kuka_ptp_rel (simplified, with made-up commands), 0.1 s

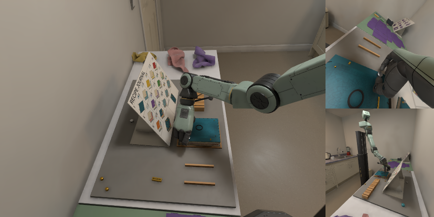R joints 42 35 42 33 -98 -121, 529 -262 48, 1 3 -100, 21 98 3, 12, tips 22 34 129, 23 78 131, 8 52 89, -13 48 79. Torso joints 829. Base. Camera 499 372 817, 15 -73 -67, -99 -12 -8

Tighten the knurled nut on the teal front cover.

PTP_REL {A1 0.01, A2 -0.06, A3 0.14, A4 0.01, A5 -0.06, A6 0.03}
GRIP(10.0)
SET_thumb({thumb_x 0.0, thumb_y 2.1, thumb_z 0.0})
SET_index({index_x -0.1, index_y -3.6, index_z 0.2})
